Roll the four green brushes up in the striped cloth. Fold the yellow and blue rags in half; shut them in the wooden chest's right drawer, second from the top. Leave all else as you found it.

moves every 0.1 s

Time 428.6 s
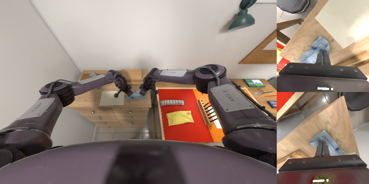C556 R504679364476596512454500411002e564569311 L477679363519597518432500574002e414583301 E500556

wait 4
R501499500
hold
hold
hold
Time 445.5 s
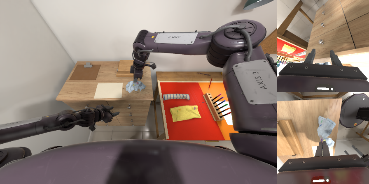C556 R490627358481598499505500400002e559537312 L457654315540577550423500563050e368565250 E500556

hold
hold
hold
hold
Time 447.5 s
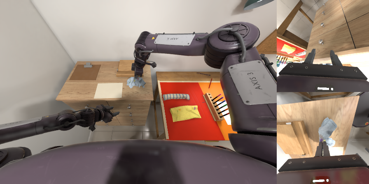C556 R491631370481598511501511401002e557538312 L457654315540577550423500563050e368565250 E500556

R502511495499500500500
R501512492498500500500
R501512490497500500500
R501512489497500500500
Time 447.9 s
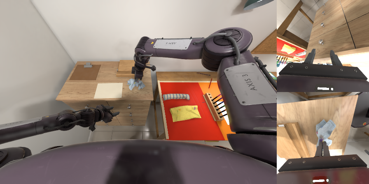C556 R491636367481598507501507400002e557541313 L457654315540577550423500563050e368565250 E500556

R502511489498500500500
R502511489498500500500
R501511489498500500500
R501510489498500499500
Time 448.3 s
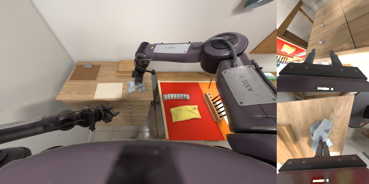C556 R492641362481598504501504400002e558544313 L457654315540577550423500563050e368565250 E500556

R501510489498500499500
R501510488
R501510487498500500500
R501509488
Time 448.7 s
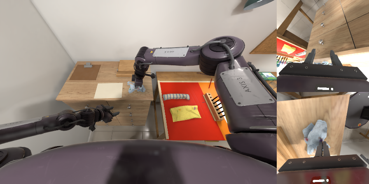C556 R492646358482598501501501400002e558547314 L457654315540577550423500563050e368565250 E500556

R501508488499500500500
R501507487
R501506487
R501505487
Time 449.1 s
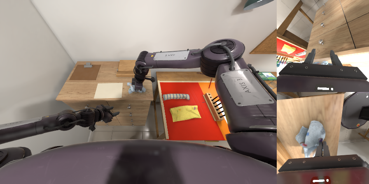C556 R492650353482598500501501400002e560549314 L457654315540577550423500563050e368565250 E500556

R501504488e501499500
R501504488499500500500
R501504489
R501503490
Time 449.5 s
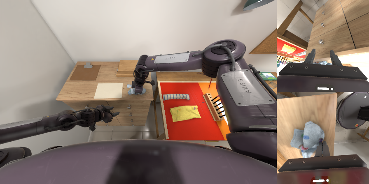C556 R492652348482598499501500400002e561549314 L457654315540577550423500563050e368565251 E500556

R501501493
R501501495
hold
R501500498
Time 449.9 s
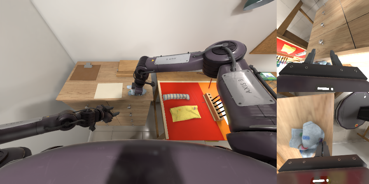C556 R492653346482598499501500400002e562549314 L457654315540577550423500563050e368565251 E500556

hold
hold
R501499499500500500528
hold
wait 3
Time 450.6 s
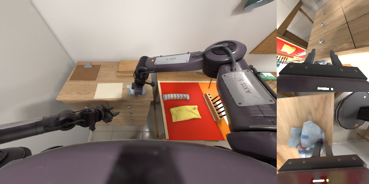C556 R492653346482598499501499400022e562550314 L457654315540577550423500563050e368565251 E500556

hold
hold
hold
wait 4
R502495499
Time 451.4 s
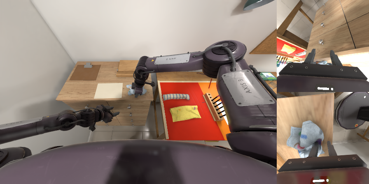C556 R492653346482598499501499400030e562550313 L457654315540577550423500563050e368565251 E500556

R503490499501501500500
R504485500
R505483501500501500500
R508484503500503500500
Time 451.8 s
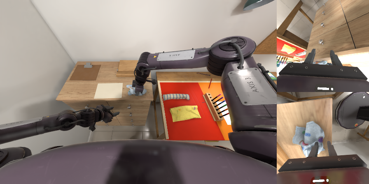C556 R493646347482598500499500400030e564546313 L457654315540577550423500563050e368565251 E500556

R511486506501504500500
R514488507500505501500
R515489508500506501500
R515489508500506501500
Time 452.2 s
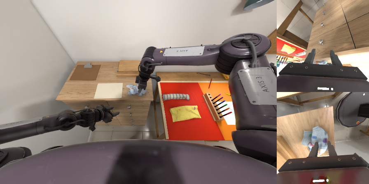C556 R499641351482598502491501400030e569544312 L457654315540577550423500563050e368565251 E500556

R515489508500506501500
R515489508500506501500
R515490508500506501500
R513492506500505501500
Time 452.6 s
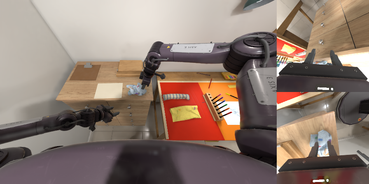C556 R505637355480598504482500402030e575542310 L457654315540577550423500563050e368565251 E500556

R509494504500503501500
R505496502
hold
hold
hold
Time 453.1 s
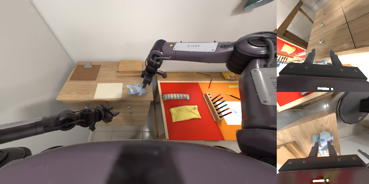C556 R507636356480598504480500402030e576542310 L457654315540577550423500563050e368565250 E500556

L501500499
R501499499e498499500 L501503499e500505501
Re498501499 L501507498e500509501
Re499505499 L501510498e500513501
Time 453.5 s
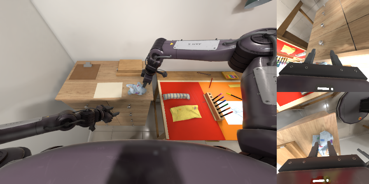C556 R506633356480598504480500402030e576539309 L457654315540577550423500563050e367564251 E500556

R501498499e500507498 L501513499e500515501
Re500508498 L501516499e500517501
Re500510498 L501517499e500519501
Re500511498 L501518499e500520501
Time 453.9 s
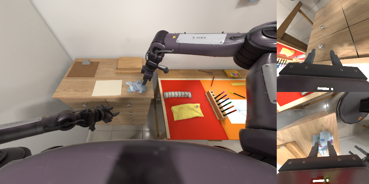C556 R507625356480598504480500402030e577535308 L457654315540577550423500563050e367564250 E500556

Re500511498 L501518499e500520501
Re499510498 L501518499e500519501
Re499509498 L501516499e500518501
R501500499e499508498 L501514499e500515501
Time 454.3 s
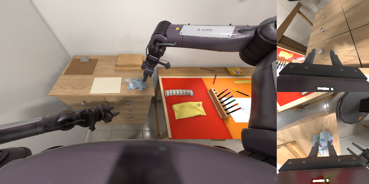C556 R507617356480598504480500402030e577531307 L457654315540577550423500563050e367564250 E500556

Re499507499 L500511499e500512501
Re499505499 L500508499e500509501
L501505499e500506502
hold
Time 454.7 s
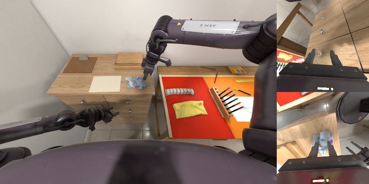C556 R506614356480598504480500402030e577530306 L457654316540577550423500563050e367565250 E500556

hold
hold
L501502499499499498505
L502506499499497496500
L503509498498494494500
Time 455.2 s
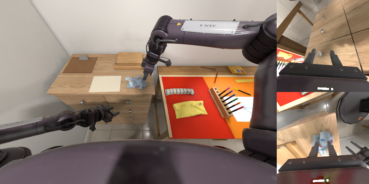C556 R506614356480598504480500402030e577530306 L457655316542576550421503562050e368565251 E500556

L504512498498493493500
L504515498497491491500
L505517499497490489500
L505519499497489488500
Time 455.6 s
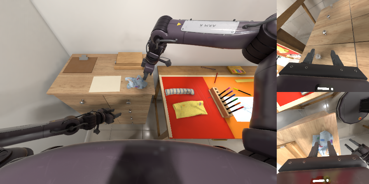C556 R506614356480598504480500402030e577530306 L459662315545572552415517550055e369570252 E500556

L505519498496489488500
L505519499496489489500
L506521500497489489500
L508524502497489489500
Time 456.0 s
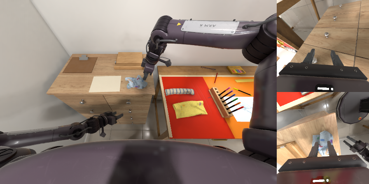C556 R506614356480598504480500402030e577530306 L461671316549567556413535534055e371578254 E500556

L509527505496489489500
L510530508496489489500
L512532510497490489500
L513535513497490489500e524532511
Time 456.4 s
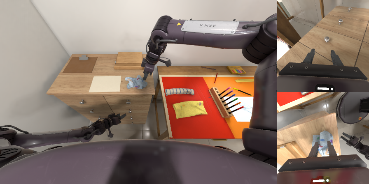C556 R506614356480598504480500402030e577530306 L466685319550561561416552517055e378591258 E500556

L513536514497490490500e527533510
L512532512497491491500e525529506
L509526509498492493500
R501499498 L507519506498494495500
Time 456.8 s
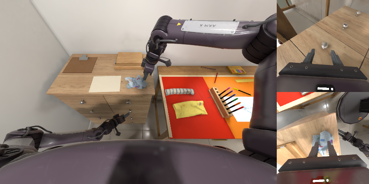C556 R506614356480598504480500402030e577530306 L470699325550557565423564503055e389603260 E500556

L505513504499496496500
L502506502
hold
hold
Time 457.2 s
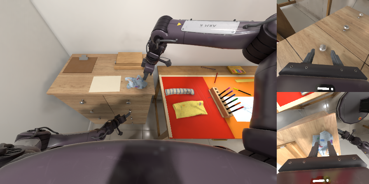C556 R506614356480598504480500402030e577530306 L472703326550556567426567500055e393607260 E500556

L501500499
hold
hold
L502501502
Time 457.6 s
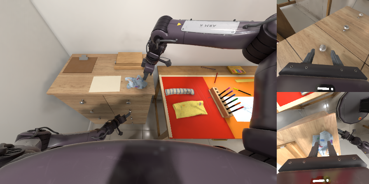C556 R506614356480598504480500402030e577530306 L472703326550556567426567500055e393607260 E500556

L504503505
L506505508
L507507509
L509508510
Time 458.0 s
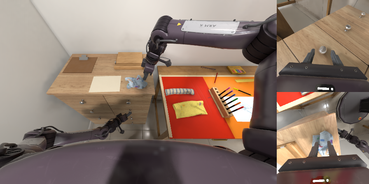C556 R506614356480598504480500402030e577530306 L474706330550556567426567500055e396609262 E500556

L508508511
L508508511499500500500
L508507510
L506505508
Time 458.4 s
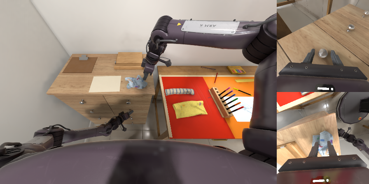C556 R506614356480598504480500402030e577530306 L478710335550556566426567499055e402612264 E500556

L504504505
L503502502
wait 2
L500500499500500500460
L500500499500500500460
L501499499500500500460
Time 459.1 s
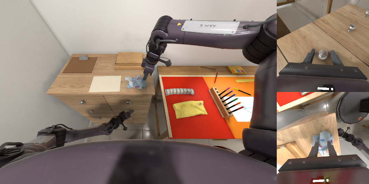C556 R506614356480598504480500402030e577530306 L479711336550556566426567499055e404613265 E500556

hold
L500499499
L500499499500500501460
L500499499
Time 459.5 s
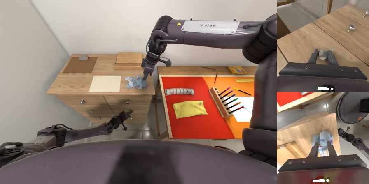C556 R506614356480598504480500402030e577530306 L479711336550556566425567499034e404613265 E500556

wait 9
L500499498
L500499495
L500499493
L500499490500500500500e499499501
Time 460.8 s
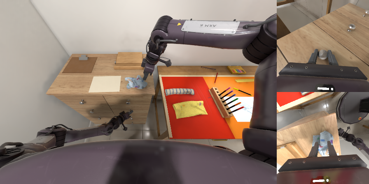C556 R506614356480598504480500402030e577530306 L479711336549556566425566499034e404613264 E500556

L500499488
L500499487
L500499487
L500499487
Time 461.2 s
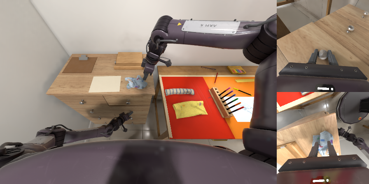C556 R506614355480598504480500402030e577530306 L479711333549556567425566499034e403613264 E500556

L500499487
L500499488
L500499489
hold
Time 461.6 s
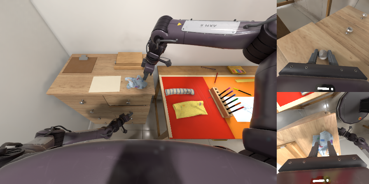C556 R506614356480598504480500402030e577530306 L479711331549556567425566499034e402613262 E500556

hold
hold
L500499492
L500499488
L500499483
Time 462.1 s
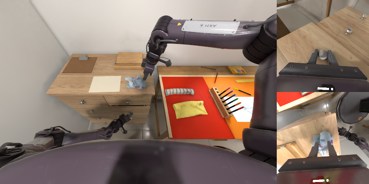C556 R506614355480598504480500402030e577530306 L479711329549556567425566499034e402613262 E500556

L500499478
L501499475
L501499475
L501499476
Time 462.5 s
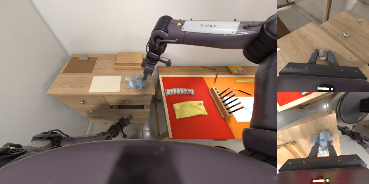C556 R506614356480598504480500402030e577530306 L479711321549556567425566499034e401613258 E500556

L501499476
L501499476
L501499475
L501499475
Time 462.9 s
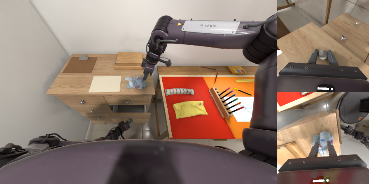C556 R506614356480598504480500402030e577530306 L479711314549556567425566499034e399613255 E500556

L501499475
L501499475
L501499474
L501499475
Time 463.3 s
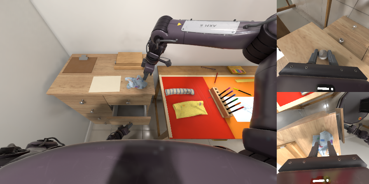C556 R506614356480598504480500402030e577530306 L479711306548556567425566499034e398614251 E500556

L501499475500501499500
L501499475
L501499474
L501499475
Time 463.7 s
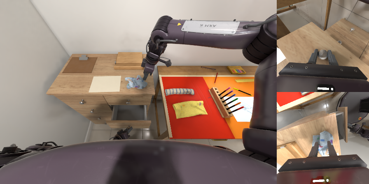C556 R506614356480598504480500402030e577530306 L479711298548556567425566499034e398614247 E500556

L502499475
L502499475
L502499474
L502499474
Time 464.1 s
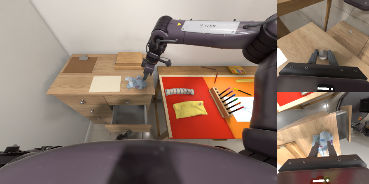C556 R506614356480598504480500402030e577530306 L479711290548556567425566499034e398614243 E500556

L502499475
L502499475
L502499474
L502499476
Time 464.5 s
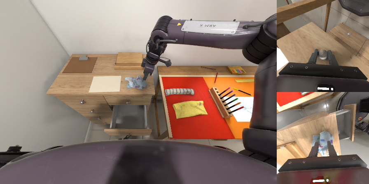C556 R506614356480598504480500402030e577530306 L479711282548556567425566499034e398615240 E500556

L502499480
L502499485
hold
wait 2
L502499492
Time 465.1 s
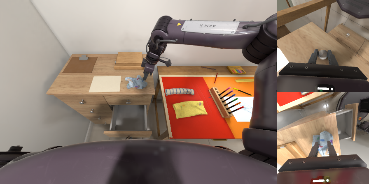C556 R506614356480598504480500402030e577530306 L479711279548556567425566499033e398615238 E500556

L502499489
L502499487
L502499486
L502499487
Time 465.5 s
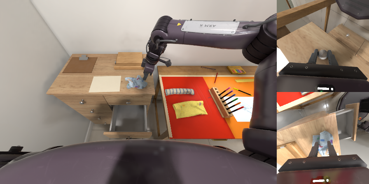C556 R506614356480598504480500402030e577530306 L479711277548556567425566499033e398615237 E500556

L502499487
L502499487
L502499487
L502499486
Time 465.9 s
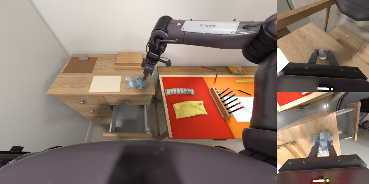C556 R506614356480598504480500402030e577530306 L479711275548556567425566499033e398615236 E500556

L502499486
L502499487
L502499487
L502499487
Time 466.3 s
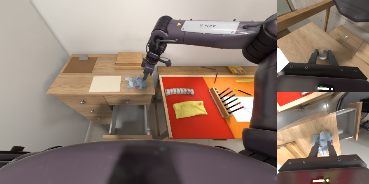C556 R506614356480598504480500402030e577530306 L479711273548556567425566499033e399615235 E500556

L502499487
L502499487
L502499486
L502499486
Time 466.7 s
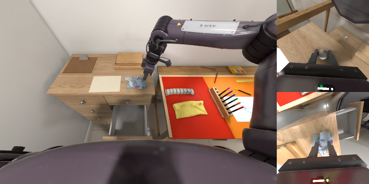C556 R506614356480598504480500402030e577530306 L479711270548556567425566499034e399615233 E500556

L502499487
L502499487
L502499487
L502499487
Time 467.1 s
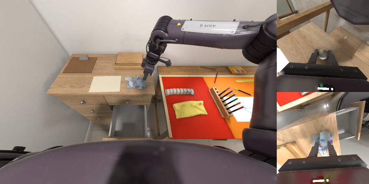C556 R506614356480598504480500402030e577530306 L479711268548556567425566500033e399615232 E500556

L502499487
L502499486
L502499486e500500501
L502499486
